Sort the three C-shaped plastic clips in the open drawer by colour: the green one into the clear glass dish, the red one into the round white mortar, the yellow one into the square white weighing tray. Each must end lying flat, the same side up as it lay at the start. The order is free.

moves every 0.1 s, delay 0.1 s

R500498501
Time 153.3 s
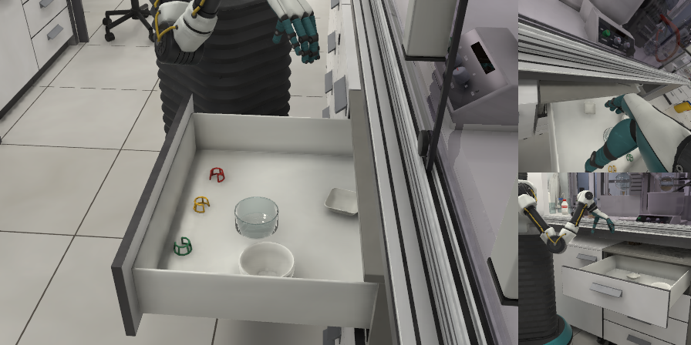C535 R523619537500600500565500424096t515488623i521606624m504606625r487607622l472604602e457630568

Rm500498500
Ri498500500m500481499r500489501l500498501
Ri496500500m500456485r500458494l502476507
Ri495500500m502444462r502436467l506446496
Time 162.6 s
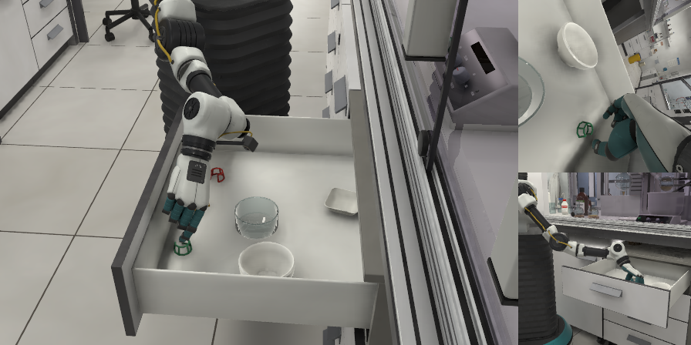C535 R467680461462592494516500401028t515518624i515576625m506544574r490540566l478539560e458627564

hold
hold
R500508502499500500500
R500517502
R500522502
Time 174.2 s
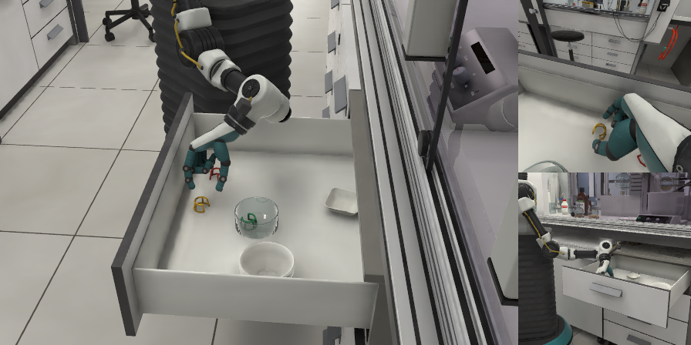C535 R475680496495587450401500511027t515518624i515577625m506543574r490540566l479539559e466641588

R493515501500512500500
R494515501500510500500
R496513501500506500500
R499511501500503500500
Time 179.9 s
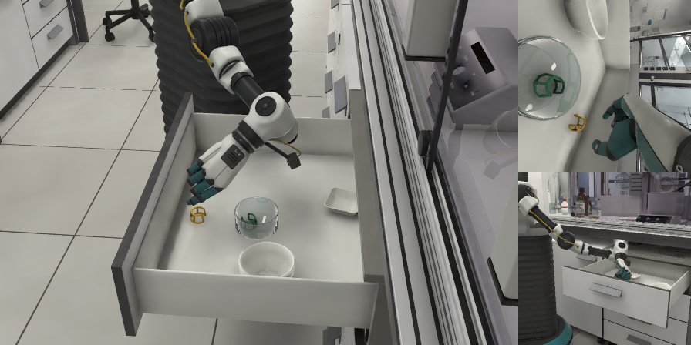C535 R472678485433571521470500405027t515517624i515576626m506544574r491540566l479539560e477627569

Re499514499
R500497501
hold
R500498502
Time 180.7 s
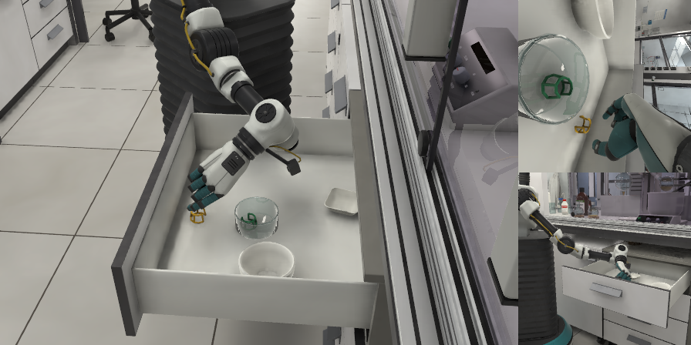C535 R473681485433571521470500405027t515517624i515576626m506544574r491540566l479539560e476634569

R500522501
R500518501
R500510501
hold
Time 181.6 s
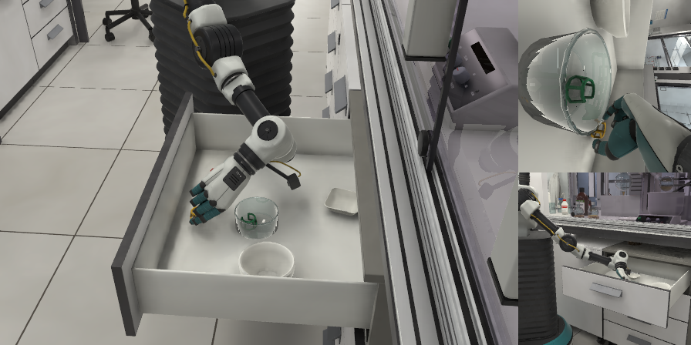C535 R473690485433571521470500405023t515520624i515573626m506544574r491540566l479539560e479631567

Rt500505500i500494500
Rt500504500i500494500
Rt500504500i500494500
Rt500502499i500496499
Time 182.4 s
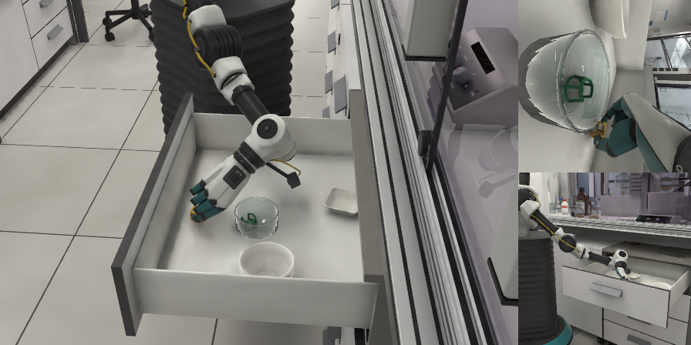C535 R473688485432571520471500404015t515525625i515565625m507544572r490540564l479539558e478632568

R506463504500483500500t500507498m500500497r500500497l501501498
R510462506500478501500m500500497l500500498
R516464507500473501500
R523468508500471501500m500500497r500501498l500501498
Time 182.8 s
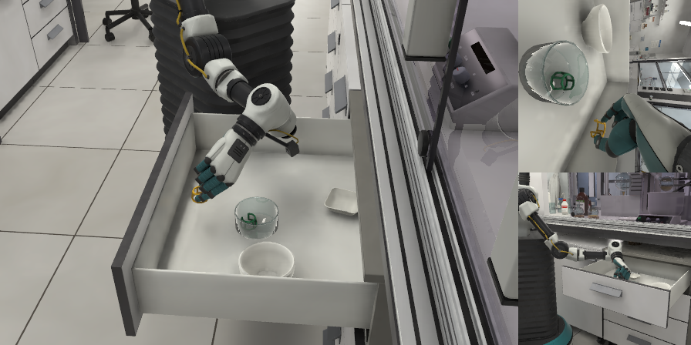C535 R475675486429571504495500400015t515525624i515566626m507544568r490540561l479540555e472641576

R528475509500470500500
R531482509500470500500
R531488509500470500500
R532492509500469500500
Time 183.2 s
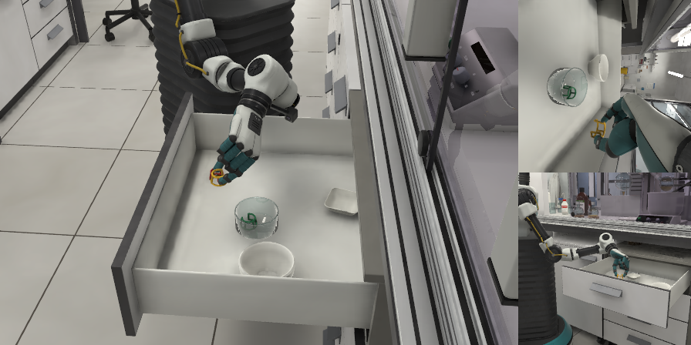C535 R487666488434571475536500407015t515525624i515566626m507544566r491541559l479541554e469647586

R530496508500470500500
R530498508500469500500
R528498508500470500500
R528499507500470499500
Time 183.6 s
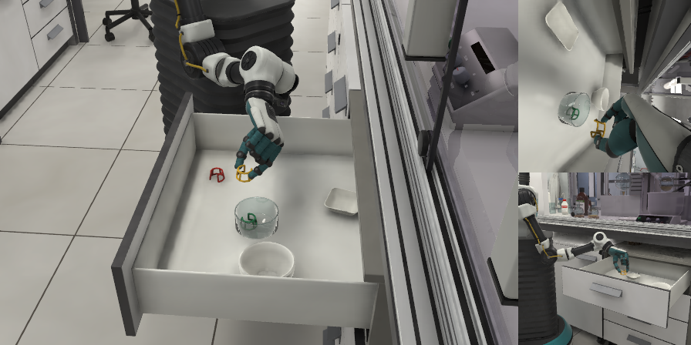C535 R500665490449570450571501429015t515525624i515566626m507544566r491541559l479541554e467650594

R528499507500469499500
R528499507500469500500
R527499507500469500500
R527499506500470500500
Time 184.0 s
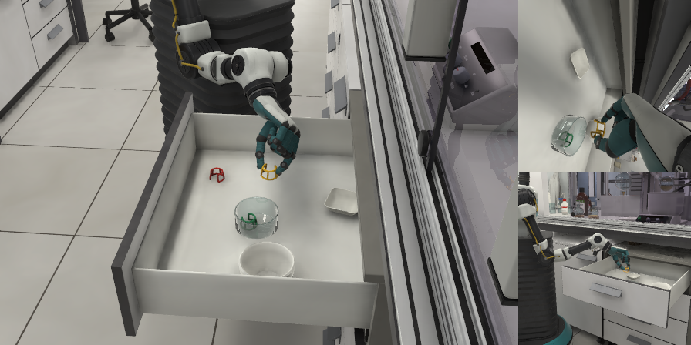C535 R512665491474570433594501465015t515525624i515566626m507544566r491541559l479541554e464651596

R527499505501470500500
R528499505501469500500
R529499505501469499500
R529500505501469499500
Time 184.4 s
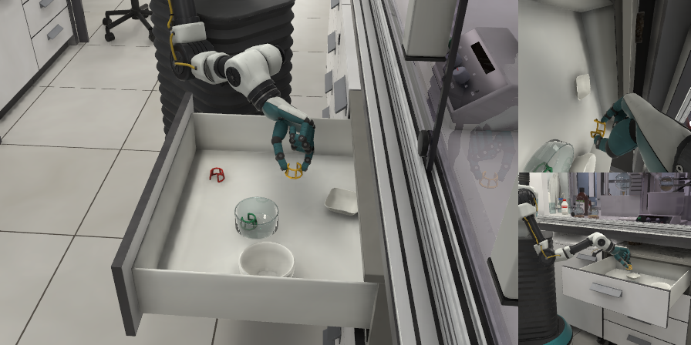C535 R524665493503570429600501505015t515525624i515566626m507544566r491541559l479541554e461650591

R530502505501469500500
R530506504501469500500
R531512504501469500500
R529518503501469500500
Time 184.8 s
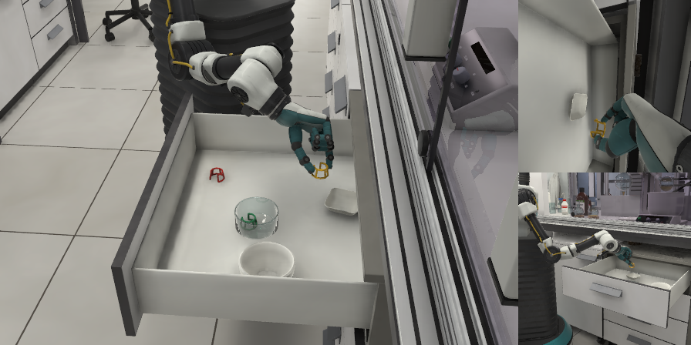C535 R537667495532570436589501545015t515525624i515566626m507544566r491541559l479541554e462646581

R524525503501470500500
R517529501501473500500
R510529501501478500500
R504523501500484500500
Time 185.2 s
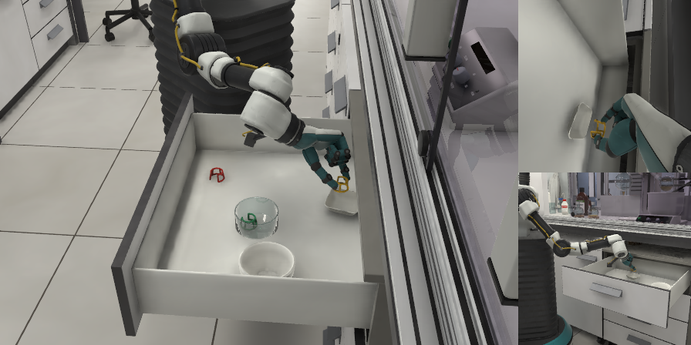C535 R547678496553571453566500575015t515525624i515566626m507544566r491541559l479541554e469637570

R501514502500490500500t502507499
hold
hold
R499498501500500501500
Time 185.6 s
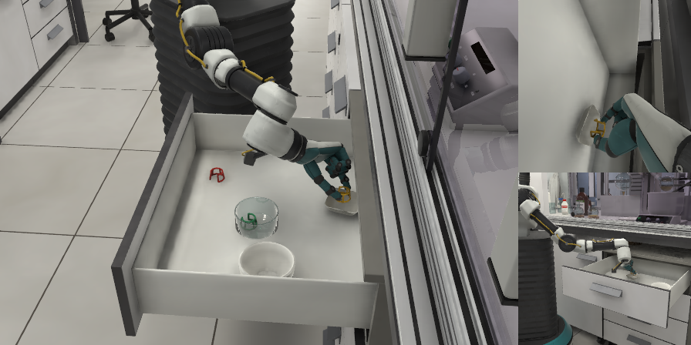C535 R548683496559570460556500583015t516525624i515566626m507544566r491541559l479541554e474630564

hold
R500498501
hold
hold
R500505502
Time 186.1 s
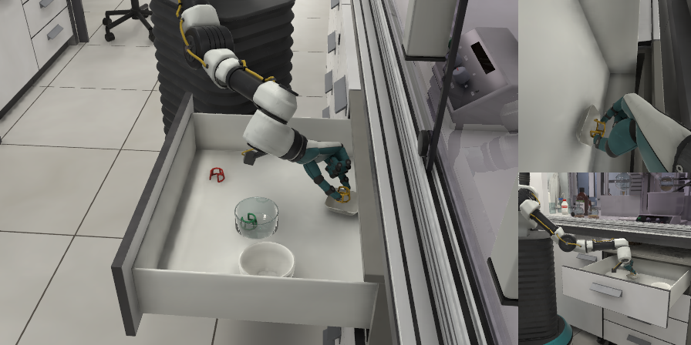C535 R548683496558571460556500583015t516525624i515566626m507544566r491541559l479541554e474630564

R500512502
R501514501500500499500
R500510501
R500504501t500506499
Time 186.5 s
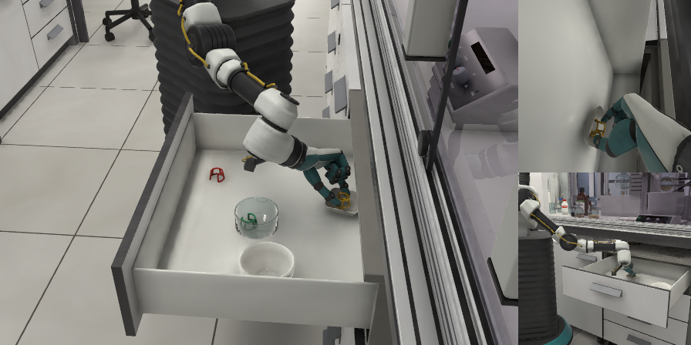C535 R548688496559571460556500583015t516525624i515566626m507544566r491541559l479541554e475629563

hold
hold
hold
Rt500504499i500497499
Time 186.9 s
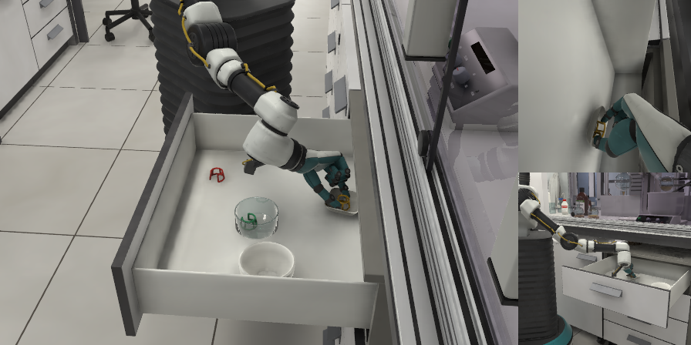C535 R548689496559570460556500583015t516525624i515565626m507544566r491541559l479541554e476628562

Rt501500500i500501500
Rt500498500i500502500
Rt500496500i500504500
Rt500493500i500509500m500500502r500500502l500499501
Rt500495500i500506500m500501504r500500503l500499502
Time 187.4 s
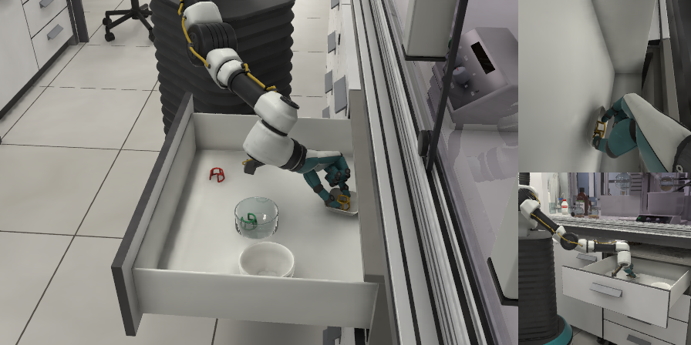C535 R548689496559570460556500583018t516523624i515568626m507544566r491541559l479541554e476628562

Rt500499500i500503499m500500506r499500503
Rt500501500m500500506r499500503l500500502
R499492502l500500502
R498480502r500500502
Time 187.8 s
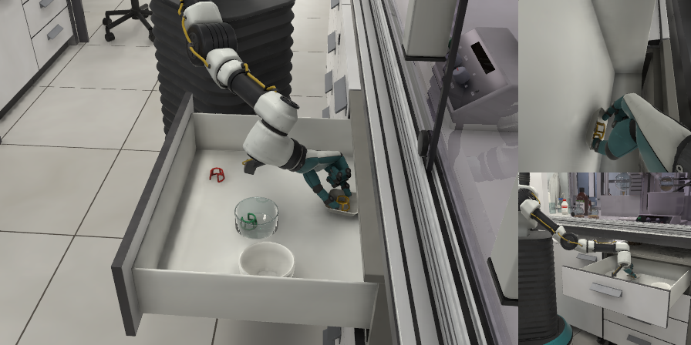C535 R548689496559570460556500583024t515520624i515573625m507544572r490541563l479540556e476628562

R490470505r500500502l500500502
R477468510
R463473515
R452481519i500499500r500499501l501500501
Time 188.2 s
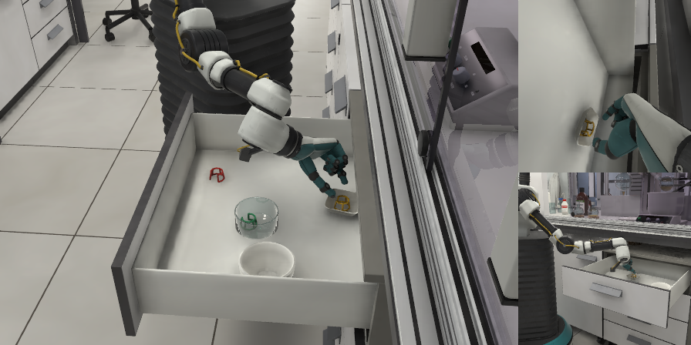C535 R544680498558570460557500582023t516520624i515573625m507544574r490541565l478540558e469634566

R446489522501502500500
R450495522502509502500
R458497519503517504500l500499501
R470498516505524505500
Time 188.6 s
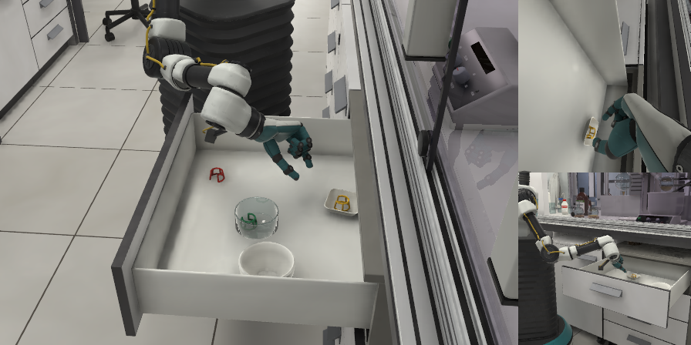C535 R524675505556571458560500580023t516520624i515573625m507544574r490540566l479540559e445642573

R478498512506527505500
R482497510506529504500
R484497509507529504500
R484497509507529503500
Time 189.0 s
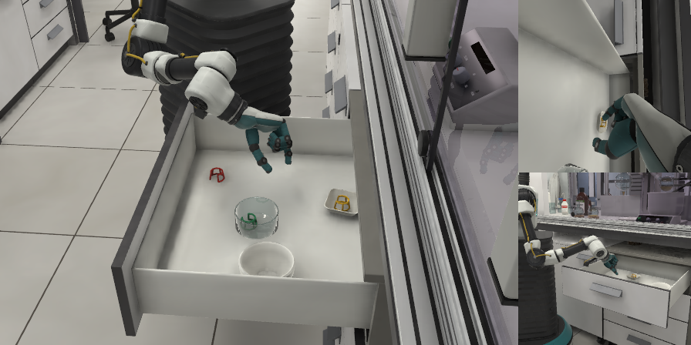C535 R513675509533578447584500554023t516520624i515573625m507544574r490540566l479539560e432646583

R485497508507529503500
R485498508507529502500
R486498507508530502500
R486498507508530501500
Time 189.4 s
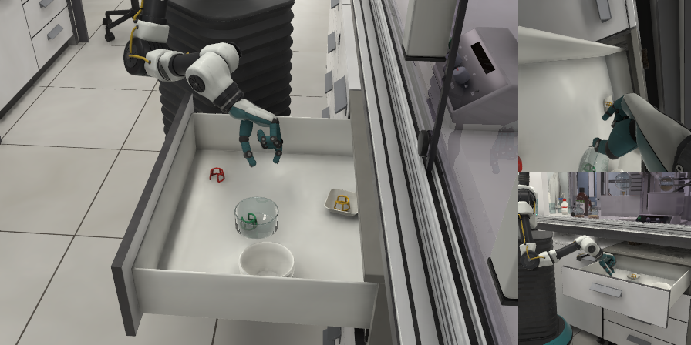C535 R506674512510584447598500517023t516520624i515573625m507544574r490540566l479539560e432650593

R486497506508529500500
R485498506508529499500
R485498505508529498500
R485499506507530498500
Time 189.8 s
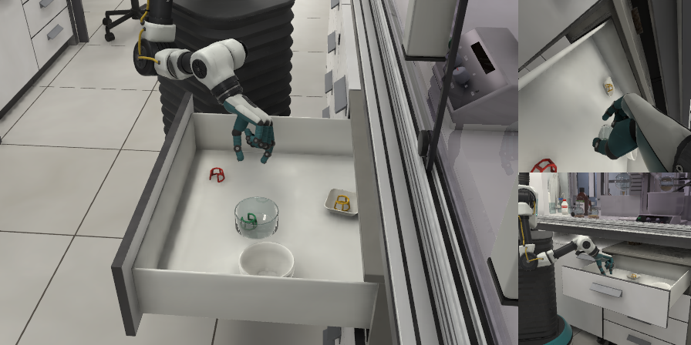C535 R499674515490590458597500477023t516520624i515573625m507544574r490540566l479539560e436653600

R485499506507530497500
R485499506507529496500
R483499506506529496500
R482500506506529495500
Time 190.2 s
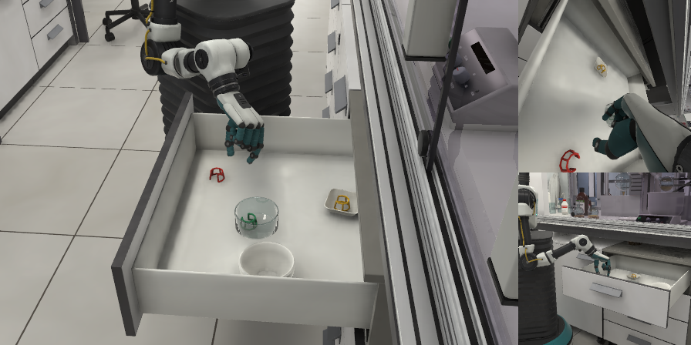C535 R493675517481594474580500441023t516520624i515573625m507544574r490540566l479539560e440654604

R481501507505529494500
R480502507504529494500
R479504507504529494500
R482509507503526494500
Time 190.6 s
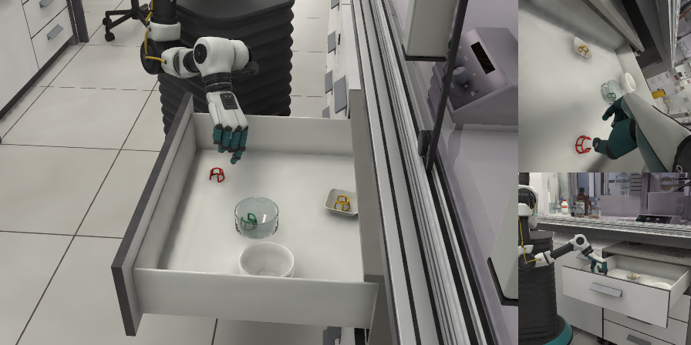C535 R485676520481597489551500414023t516520624i515573625m507544574r490540566l479539560e438654607

R486511505502521495500
R492508503501513497500
hold
R500499501
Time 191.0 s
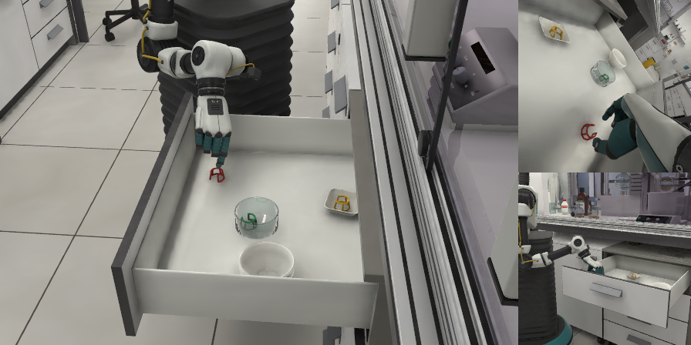C535 R479680522486599497524500403023t516520624i515573625m507544574r490540566l479539560e436654610

hold
hold
R501500501t500499500i500502500
R501508500t500497500i500504500
R500517500
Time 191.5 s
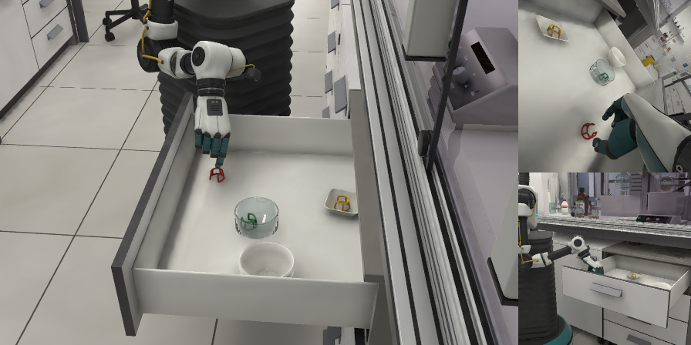C535 R479680522486599497523501403023t516520624i515573625m507544574r490540566l479539560e436654610

R500521500499500499500
R500519500
R501512501
hold
